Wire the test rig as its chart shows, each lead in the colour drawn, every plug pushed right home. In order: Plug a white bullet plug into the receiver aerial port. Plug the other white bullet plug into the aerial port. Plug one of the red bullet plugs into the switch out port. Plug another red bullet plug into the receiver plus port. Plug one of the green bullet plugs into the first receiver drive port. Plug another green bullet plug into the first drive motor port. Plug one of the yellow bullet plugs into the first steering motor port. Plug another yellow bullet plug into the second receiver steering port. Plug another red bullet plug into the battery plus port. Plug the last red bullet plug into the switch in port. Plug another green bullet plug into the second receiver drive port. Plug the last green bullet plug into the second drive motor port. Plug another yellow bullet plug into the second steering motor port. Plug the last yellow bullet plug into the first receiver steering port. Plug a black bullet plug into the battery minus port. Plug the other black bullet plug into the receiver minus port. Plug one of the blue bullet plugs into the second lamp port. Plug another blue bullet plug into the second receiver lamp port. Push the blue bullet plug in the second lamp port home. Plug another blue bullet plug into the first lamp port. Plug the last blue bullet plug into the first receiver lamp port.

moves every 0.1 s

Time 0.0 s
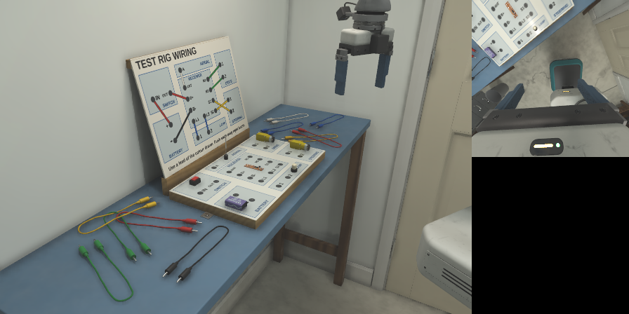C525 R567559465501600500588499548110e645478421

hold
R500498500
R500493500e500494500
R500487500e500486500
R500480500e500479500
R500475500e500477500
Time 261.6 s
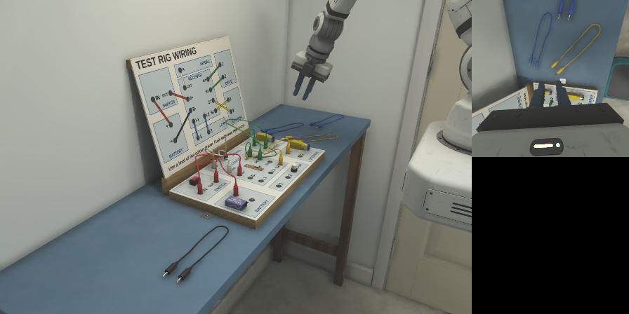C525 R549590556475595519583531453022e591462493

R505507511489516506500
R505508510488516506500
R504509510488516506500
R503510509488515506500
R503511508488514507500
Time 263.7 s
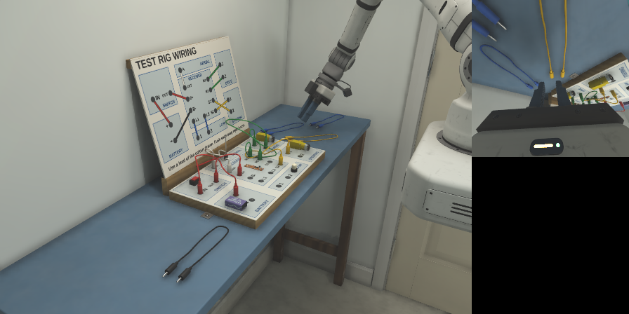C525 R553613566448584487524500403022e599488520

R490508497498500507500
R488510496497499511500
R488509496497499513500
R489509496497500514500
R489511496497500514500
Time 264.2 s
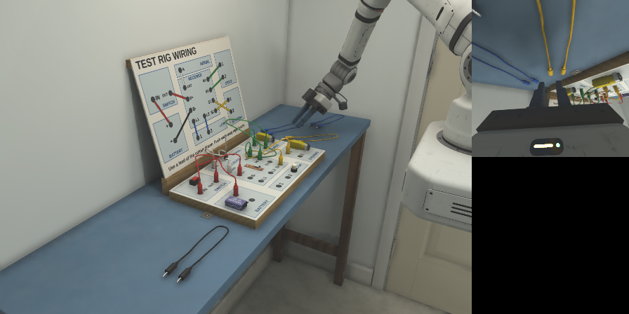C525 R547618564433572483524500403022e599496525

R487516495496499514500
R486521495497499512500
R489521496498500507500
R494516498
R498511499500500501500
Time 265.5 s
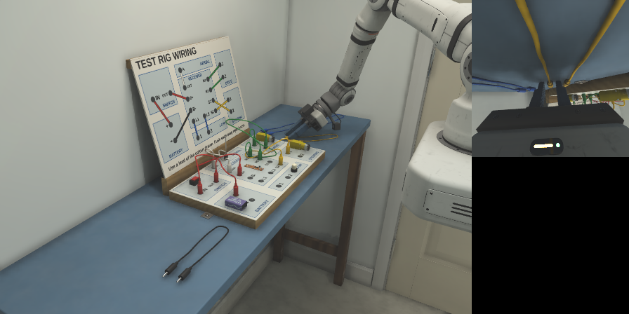C525 R542628562423561480525500403022e598511530

hold
hold
hold
hold
R500500499
R500497499
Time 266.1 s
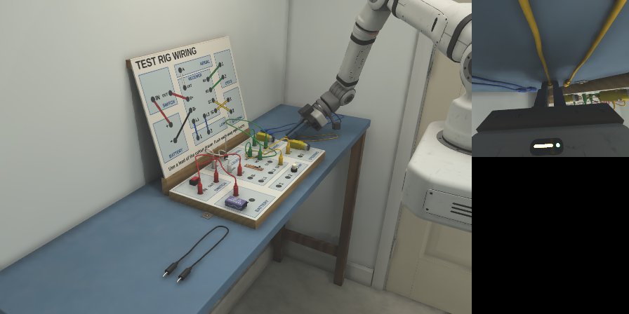C525 R542628563423561480525500403010e598511530

R500489499
R500479499
R500473499
R500472500
R500478500
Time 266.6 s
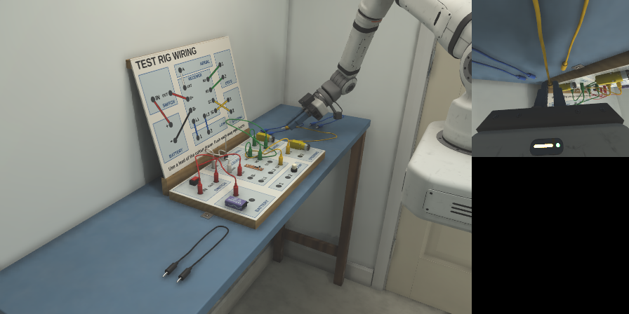C525 R542617562424562480525500403010e599502527

hold
R500497500
hold
hold
hold
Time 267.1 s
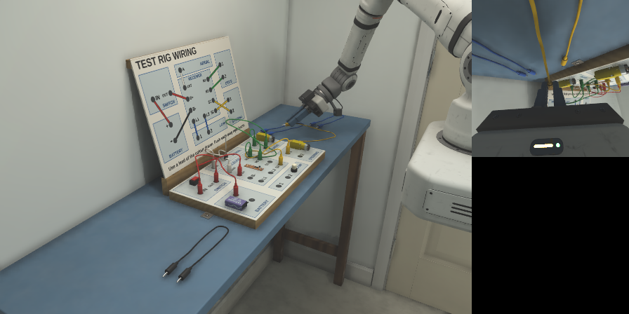C525 R542615562424561480525500403010e599500527

R501489503502500501500
R501476506504501501500
R502459510507501500500
R503449511510500499500
R505443513513500498500
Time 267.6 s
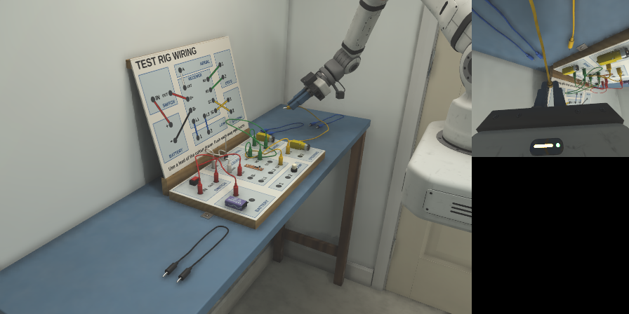C525 R543599566424563488525511404010e601489521

R507444512515501496500
R508454509514501496500
R507465506512501496500
R507472506510500496500
R507473506510500496500
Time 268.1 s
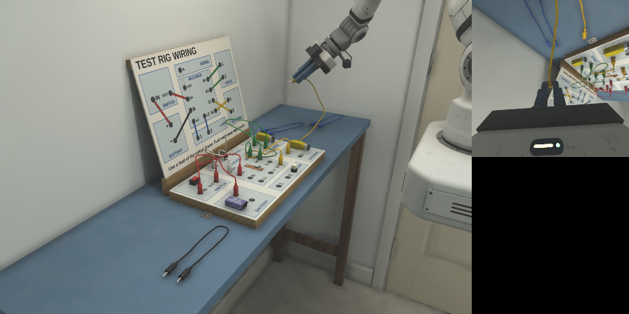C525 R547579571429570503525530408010e604471508

R509474505510501496500
R509475505510502496500
R510475505510502495500
R510475505510501495500
R511476504510501495500
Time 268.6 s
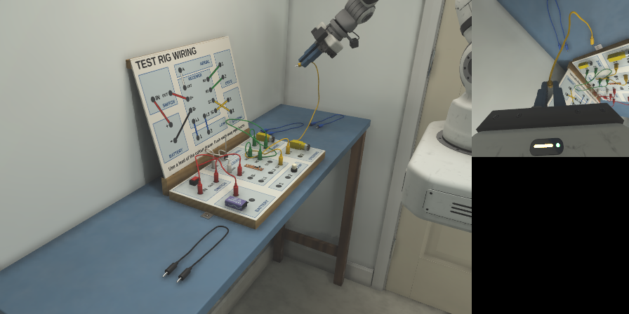C525 R551566573434573517526543414010e607461498

R513476504510502495500
R513476504510502495500
R514476504510502495500
R515478504509502495500
R517479504509503495500
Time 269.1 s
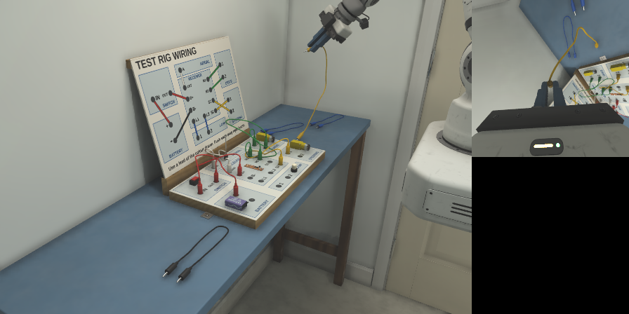C525 R559555575442575532527555421010e610453487

R518479504509503495500
R519479504510503495500
R520480505509503494500
R522482505509504494500
R524483505509504494500
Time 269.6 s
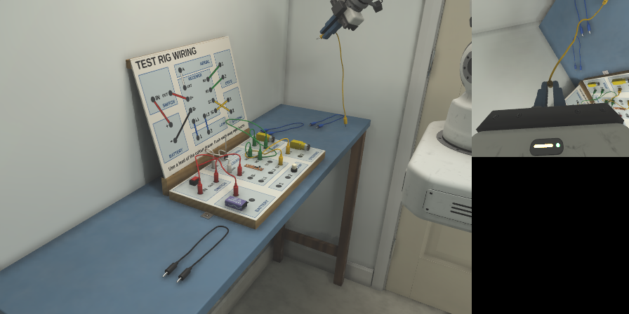C525 R569545577451574547529564429010e614447477

R526485506509505493500
R534493513509507490500
R540505520509508487500
R530527520506505485500
R512545512503500483500
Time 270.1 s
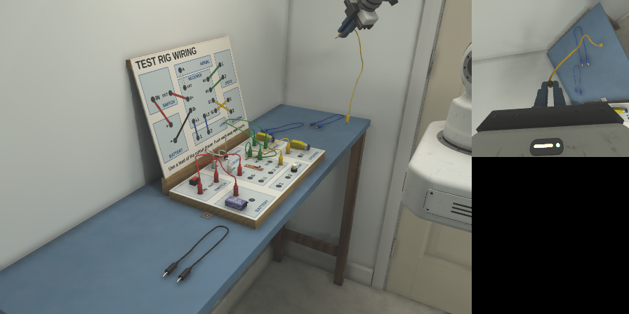C525 R584548584471574560536567435010e616446475

R490551495501496482500
R478544480501493483500
R477528472502492486500
R482517473502492489500
R485511476502493491500
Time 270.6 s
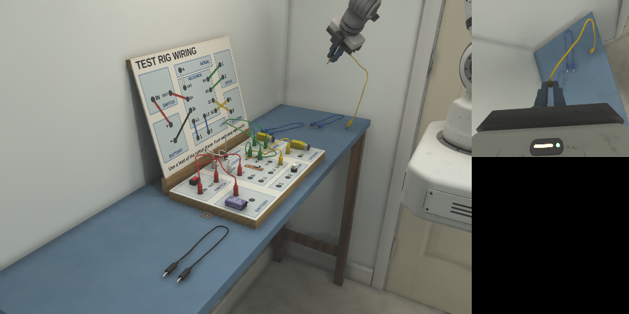C525 R575564575483578560559557442010e607450481

R485509477501493492500
R485507477502493492500
R485506477502493492500
R486506476503492492500
R486506476503492493500
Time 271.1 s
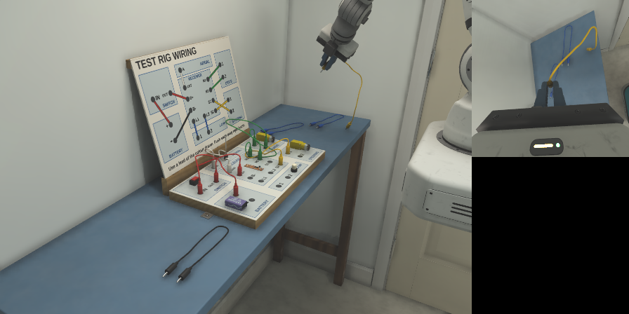C525 R568568563486578561573550453010e603449477

R486505477503492493500
R487505477503493493500
R487505477503493493500
R487504478503492493500
R488504478503492493500
